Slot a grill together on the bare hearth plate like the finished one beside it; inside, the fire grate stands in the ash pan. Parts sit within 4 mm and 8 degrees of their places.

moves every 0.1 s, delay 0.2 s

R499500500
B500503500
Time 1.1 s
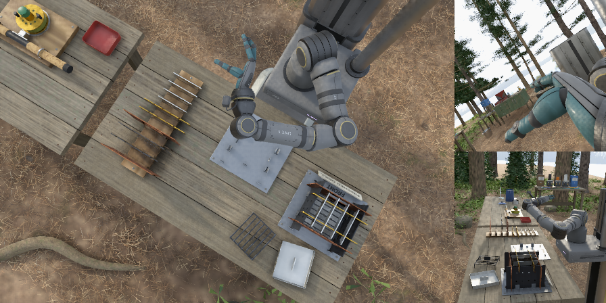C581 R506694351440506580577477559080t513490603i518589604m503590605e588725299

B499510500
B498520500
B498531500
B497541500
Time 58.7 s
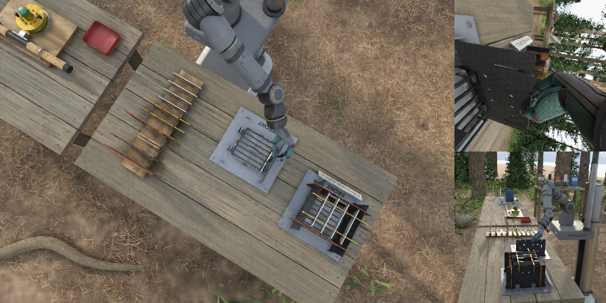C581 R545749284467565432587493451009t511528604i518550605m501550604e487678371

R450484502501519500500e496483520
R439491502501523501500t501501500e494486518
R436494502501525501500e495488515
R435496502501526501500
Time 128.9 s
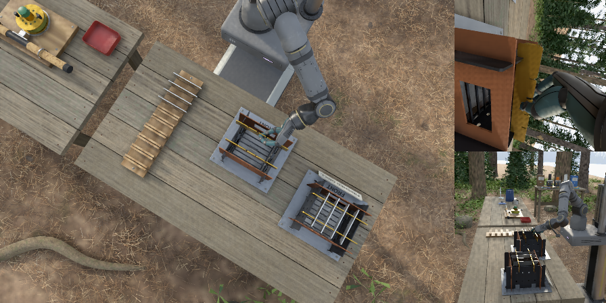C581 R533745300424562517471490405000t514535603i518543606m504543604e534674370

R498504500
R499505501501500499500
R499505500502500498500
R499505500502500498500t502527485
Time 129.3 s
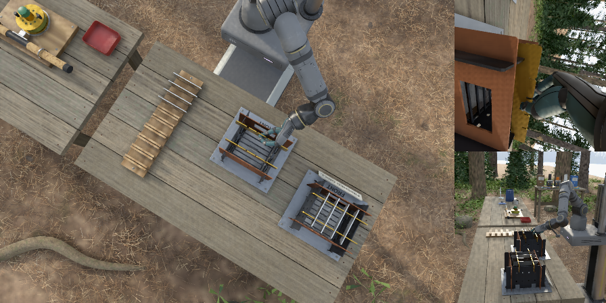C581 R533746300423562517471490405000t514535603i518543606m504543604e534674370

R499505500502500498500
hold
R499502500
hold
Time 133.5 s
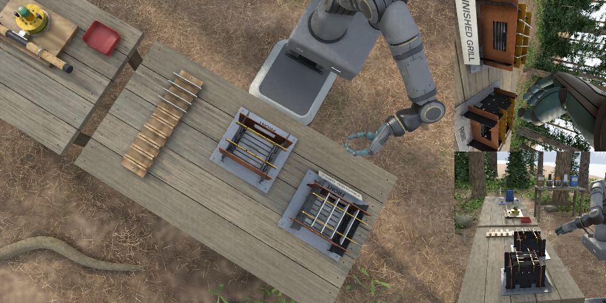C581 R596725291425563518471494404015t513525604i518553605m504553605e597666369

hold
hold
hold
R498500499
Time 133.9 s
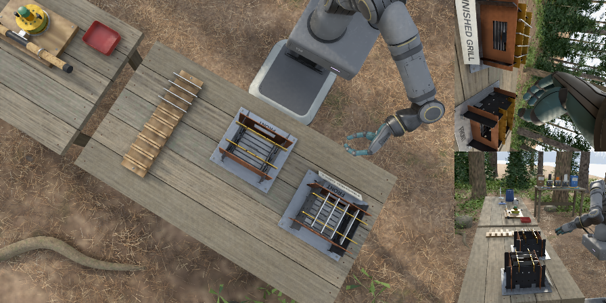C581 R596725291425563518471494404015t513525604i518553605m504553605e597666369

R492500495498500500500
R481501485496500499500
R464502473492499499500
R445503460489498499500
R425503452487497501500
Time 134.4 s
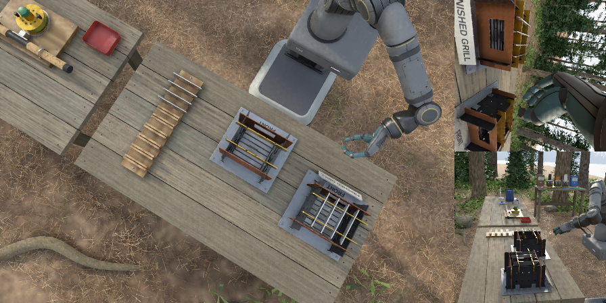C581 R593725288425564517471491405016t513525604i518553605m504553605e596667369

R404502448486495502500
R385503451486493504500e470512491
R367504460488491506500e465514494
R354507476492489507500e460516496
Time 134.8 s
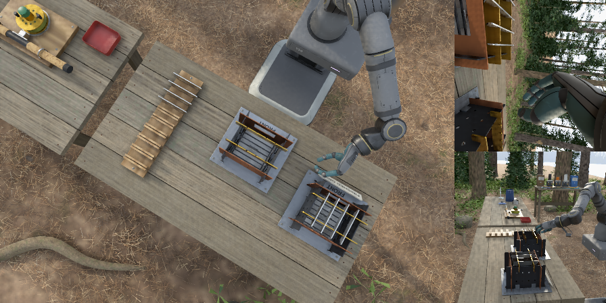C581 R564726270424564503475476406016t513525604i518553605m504553605e587671365

R345512496497490505500e456518499
R344515519499493499500e457517502
R349515541499496491500e460517505
R359513561500500486500e462516508
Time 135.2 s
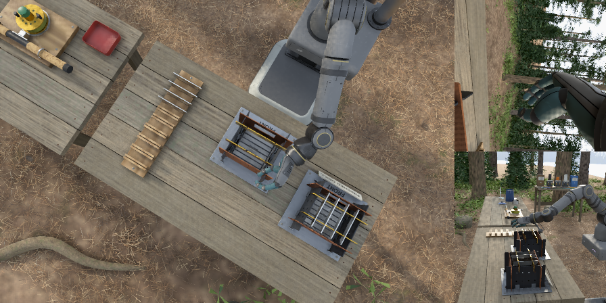C581 R521729264420560492485468406016t513525604i518553605m504553605e578675364

R372510578503502483500
R390505591505505481500
R411498594505508479500
R433490591504510477500
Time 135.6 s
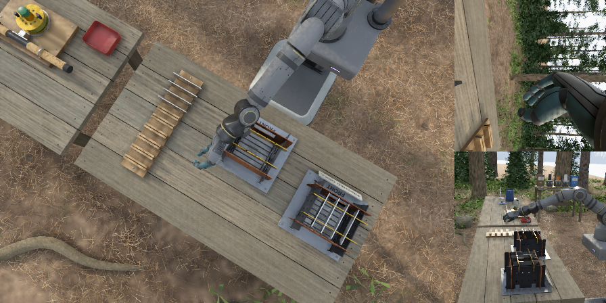C581 R476734284430571493481472406016t513525604i518553605m504553605e565680366

R453484583504512477500e479511512
R469481574504512479500e483509511
R482482564504512481500e486507509
R491483554505511483500e488507508
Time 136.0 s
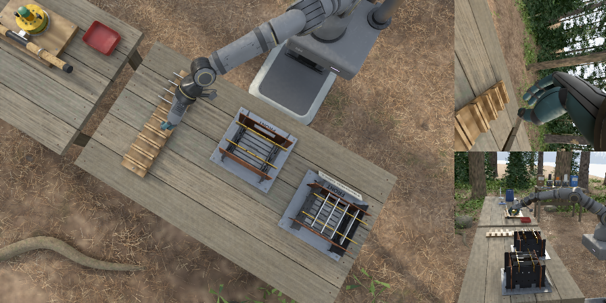C581 R454731314450587503465483408016t513525604i518553605m504553605e555684370

R496486544505509486500e490506507
R500489532505508489500e493505505
R501493521503505492500e495504503
R501495512502503496500e497501502
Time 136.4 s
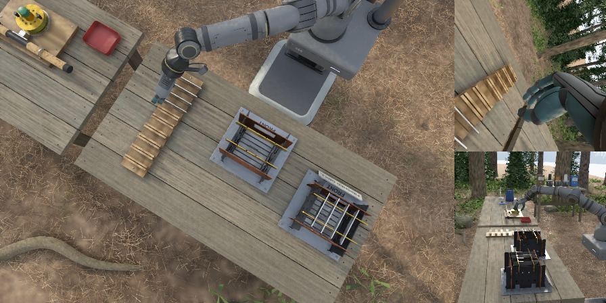C581 R451726332468594512452495412016t513525604i518553605m504553605e551687373

hold
hold
hold
R500501500
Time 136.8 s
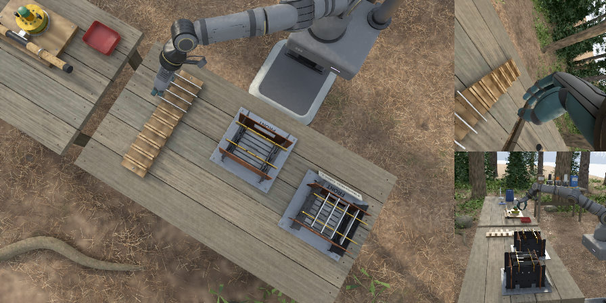C581 R452725336473595516449500414016t513525604i518553605m504553605e550687374

R500509500
R501519500
R501535500
R501547500
R501557500
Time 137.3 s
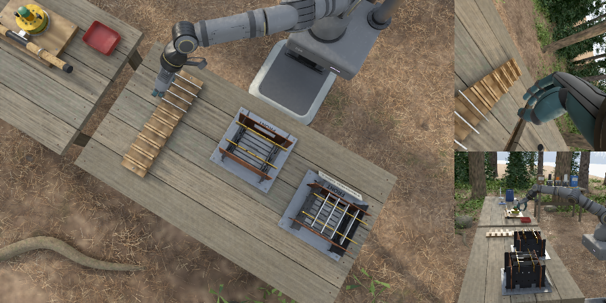C581 R452728336473595516449500414016t513525604i518553605m504553605e551687373

R500561500
R500562500
R500559500500501499500e494520493
R501552500
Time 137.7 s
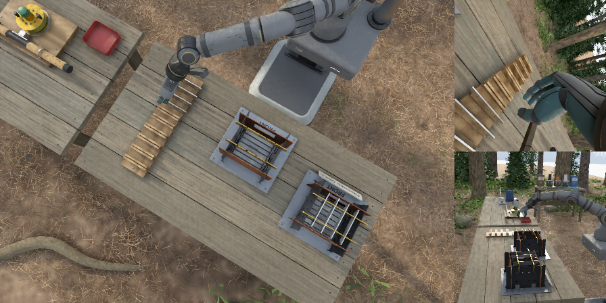C581 R452747336473595516449500414016t513525604i518553605m504553605e551689371

R501545500
R501537500500500500500
R500530500
R500522500
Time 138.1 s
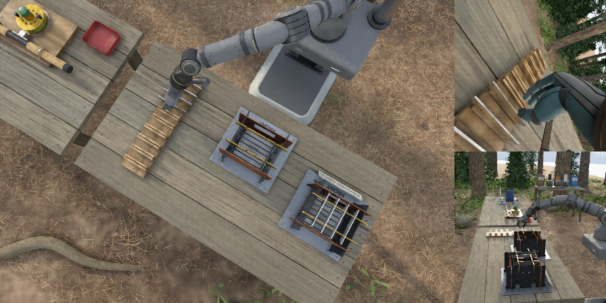C581 R452764336474595516448500414016t513525604i518553605m504553605e549695370

R500515500
hold
hold
hold
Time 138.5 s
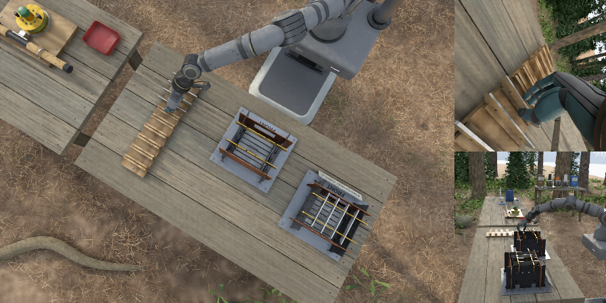C581 R452771336474595516448500414016t513525604i518553605m504553605e547699370

hold
R499501500t500503500i500496500m500496500
R499502500
Rm500496500
Rt500503500i500496500m500496500
Ri500496500m500496500
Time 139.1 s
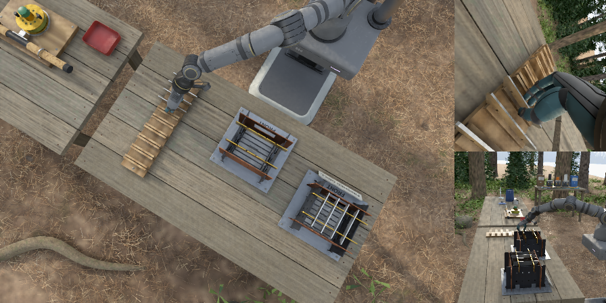C581 R452772336474595516448500414011t513527604i518551605m504550605e547700370

Ri500496500m500496500
Rt500503501i500496500m500495500
Ri499500500
Rt500503501
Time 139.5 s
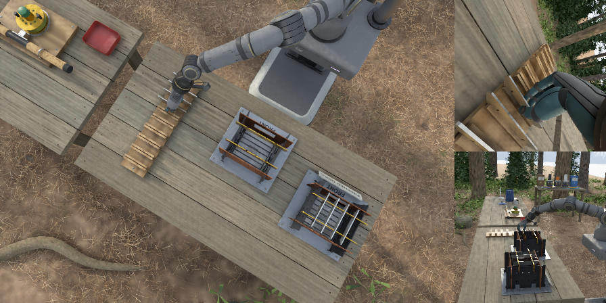C581 R452772336474595516448500414004t513529604i518547605m504546605e547700370

Rt500501500i499498500m499500500
Rt501514495i499490497m500496498
Rt503526487i499482492m500491495
Rt505533480i499476486m501487492
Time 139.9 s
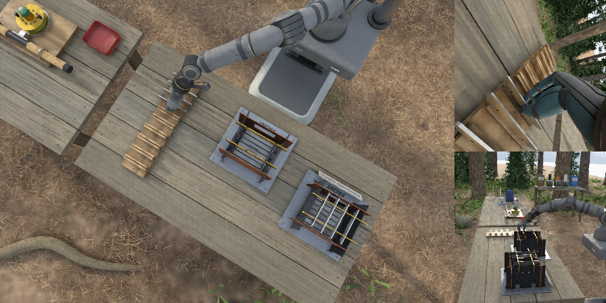C581 R452772336474595516448500414002t513531605i517547606m504544606e547700370

R500499501t505529482
R500492501t505529482i499476486m502485491
R500485501t505529483
R500481501501500501500
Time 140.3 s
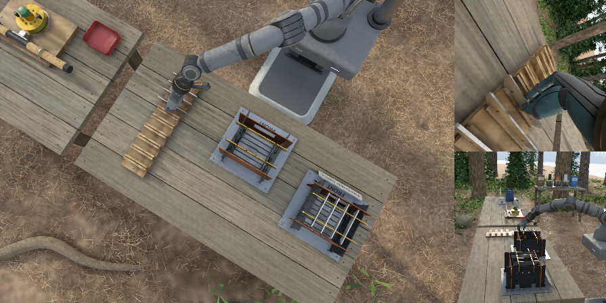C581 R452772336474595516448500414000t513535603i517545605m503544606e547700370

R500480501
R501490500i499479488
hold
hold
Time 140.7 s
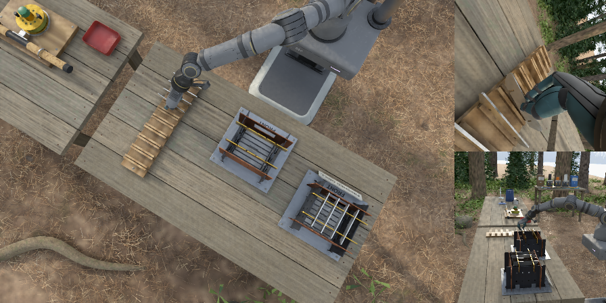C581 R452768336473595516449500414000t513535603i517543605m503543605e548698370

hold
R506492498499496500500
R513484494498492500500
R523471489496486501500
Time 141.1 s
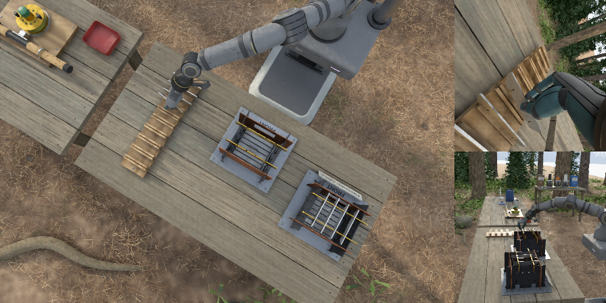C581 R452767336473595516449500414000t514535603i517543605m503543605e548697370

R531463485494481501500
R536456482493478501500
R538454482493477501500t503529483e519464513
R539455481494476501500
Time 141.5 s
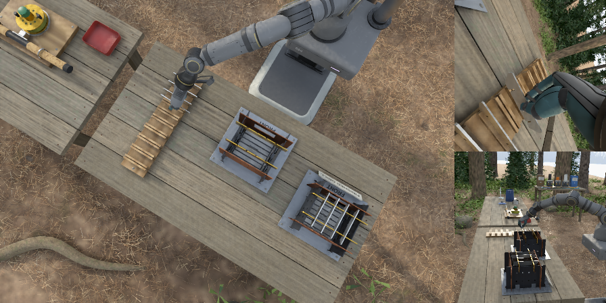C581 R458760333471595509460497408000t514535603i517543605m503543605e551689372

R540458480494476501500
R541465479495475501500
R543472478496475501500
R544482476497474500500
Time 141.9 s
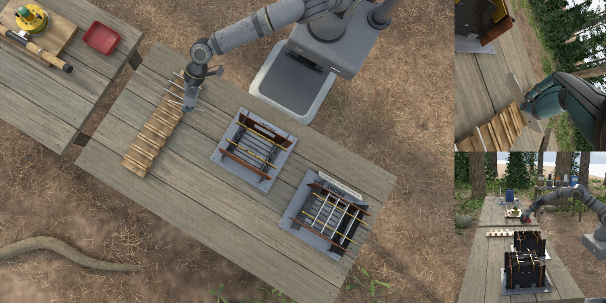C581 R470745326468595494486489402000t514535603i517543605m503543605e557678376

R545489476499475500500
R546494475499475499500
R546497475500475499500
R546498475500475499500
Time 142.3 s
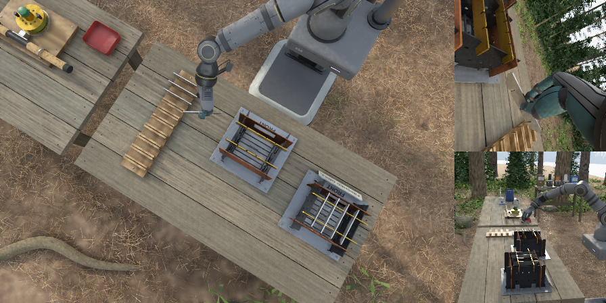C581 R485738318471594482514485402000t514535603i517543605m503543605e561672378

R546499475500475500500t502529483m501486491e507500492
R546499474500475500500
R546499474500475500500
R546499474500474500500
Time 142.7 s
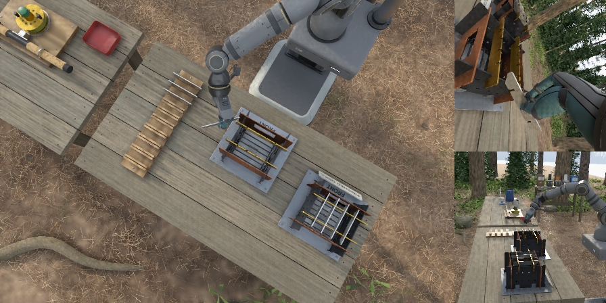C581 R500737309477594474541485410000t514535603i517543605m503543605e563671377

R545499475500474500500
R545499475500475499500
R545499475500475499500
R546500474500475499500
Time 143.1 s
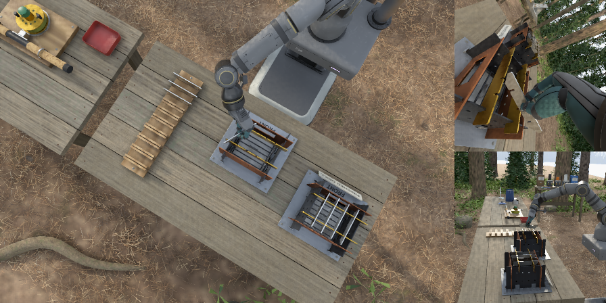C581 R516737300485594469566486426000t513535603i517543605m504543605e565672374

R544500475500476500500
R538504478500479500500
R529507483500484500500
R517507490
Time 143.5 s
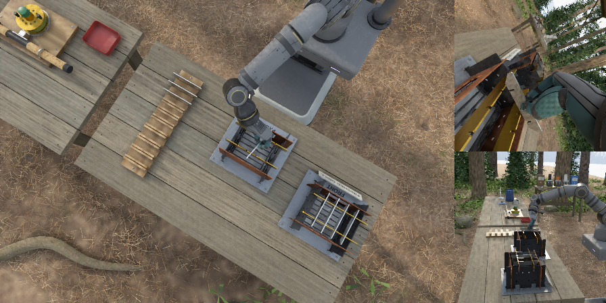C581 R531737292495594466584485448000t513535603i517543605m504543605e566676369

hold
R502501499499499500500
hold
hold
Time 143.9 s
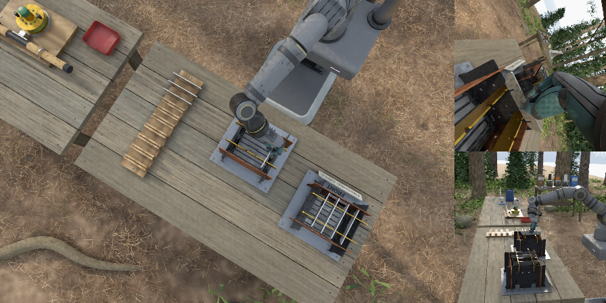C581 R539739287500594466590485460000t513535603i517543605m504543605e566679366

Rt501529483m501485490
R500501501500499500500
R500503501
R501505501500498500500
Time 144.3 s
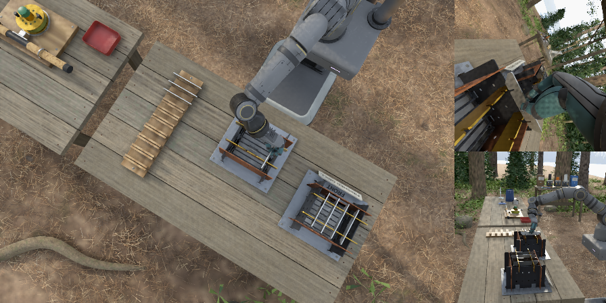C581 R539739287500594465591485460000t513535603i517543605m504543605e566679366

R500506501
R500506501
R500506501
R500506500
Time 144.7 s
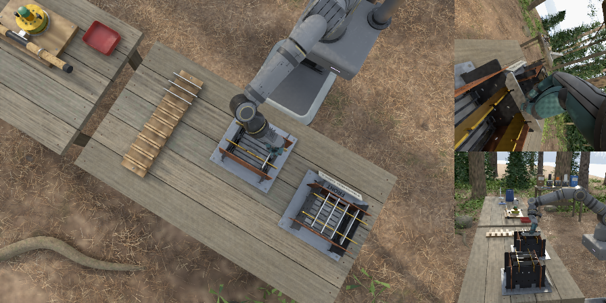C581 R539741287501594465591485462000t513535603i517543605m503543605e566679366

R500506500
R500506500
R499506500
R500506500e502502497
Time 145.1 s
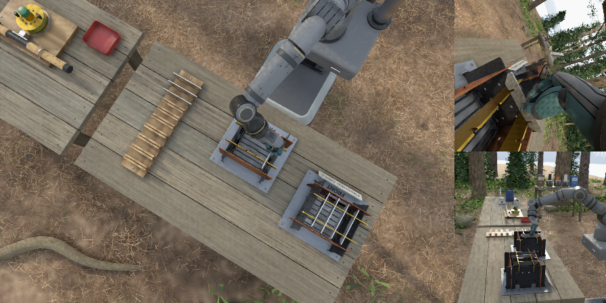C581 R539743287501594465591485462000t513535603i517543605m503543605e565680365

R500506500e503502496
R500506501500500501500e503501497
R500507501
R499506501
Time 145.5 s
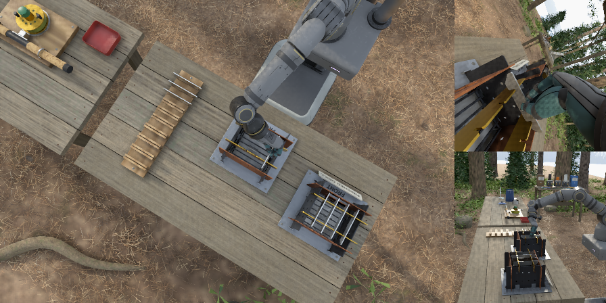C581 R539745287501594465591485462000t513535603i517543605m503543605e566681365

hold
hold
R500500500
hold
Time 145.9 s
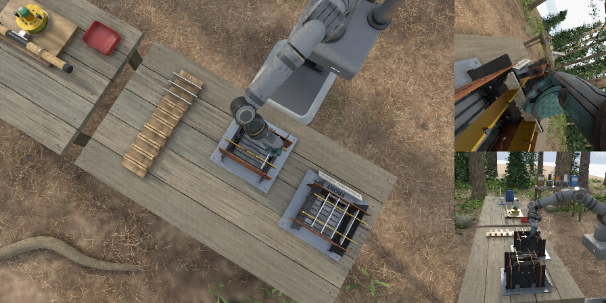C581 R539747287500594465591486462000t513535603i517543605m503543605e566681364

Rt501528484
Rt500522489i499484492m501488492
Rt500508497i500494498m500496498
R499501500t500499500i500501500m500501500
Rt500499500m500501500
R499499500t500499500i500502500m500502500
R500490500t500498500i500502500m500502500
R498480501500501500500t500495500i500506500m500507500
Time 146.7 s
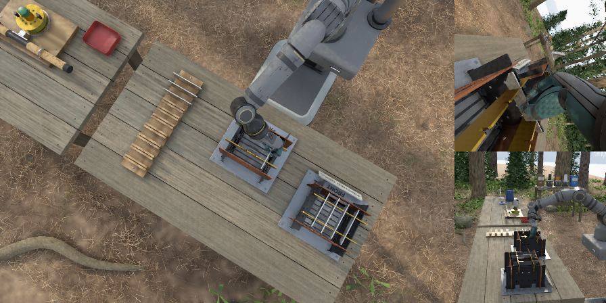C581 R539747287500594465591486462000t513532604i517545605m503544605e566681364

R491474506501506500500t500492500i500507500m500509500
R482474513501511500500t500495501m500507500
R472481520502517500500
R466489523502521500500
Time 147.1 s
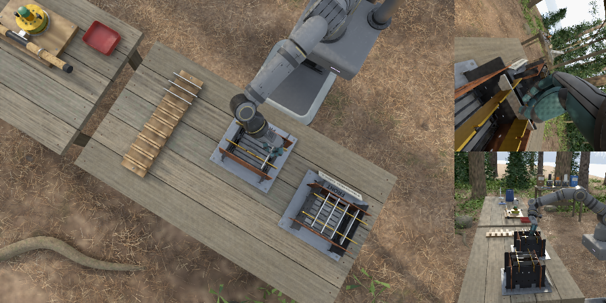C581 R538741288499594466590486459012t513527604i517551605m503551605e566679365

R463496525502523501500
R463498525502524501500
R465499525502524501500
R465500524502524500500
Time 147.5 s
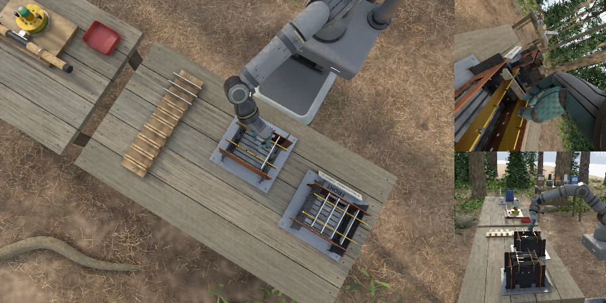C581 R527737296491595469578488439015t513526605i517553605m503553605e567674371

R466500523502524500500
R466501523503524501500
R466500523503524501500
R466500523502524501500
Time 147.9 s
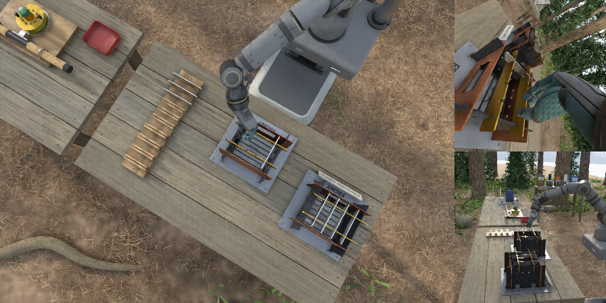C581 R515737304483595475559489420015t513526605i517553605m503553605e567670375

R465500523502524501500e503496503
R465501522502524501500
R466501522503524501500
R466501522502524501500
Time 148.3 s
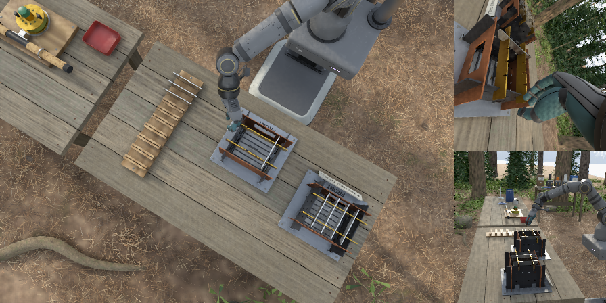C581 R504738312476596483534492406015t513526605i517553605m503553605e568668378

R466500523502524501500
R465501523502524501500
R465502523502524501500
R463504523502524501500
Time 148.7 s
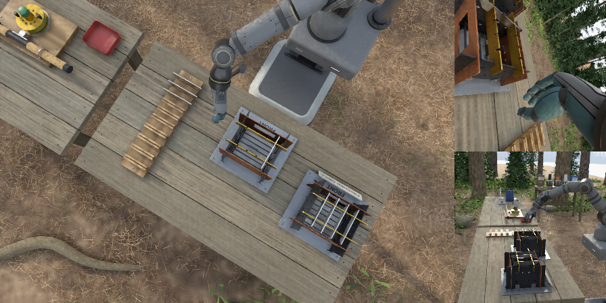C581 R492738320472596493507495400015t513526605i517553605m503553605e568668378

R461510525503524501500
R458516527503524501500
R456526529502522501500
R455534529502520501500e477526489
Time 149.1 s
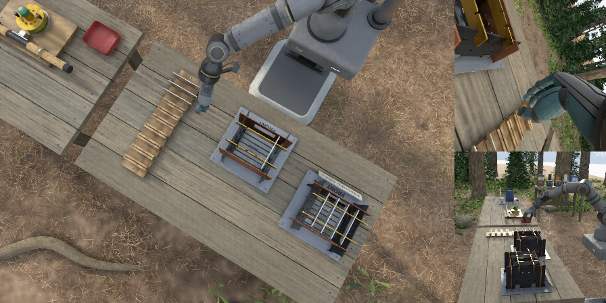C581 R478741329471596505477498403015t513526605i517553605m503553605e565671376

R455541529501518501500e473531490
R457544528502516501500
R465545524501513501500
R475544518501509500500
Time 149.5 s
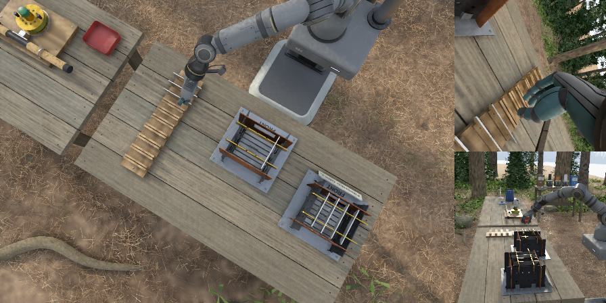C581 R465751338473595512458499409015t513526605i517553605m503553605e559677373

R486540510500505500500
R493535505
R497526501
R499518500
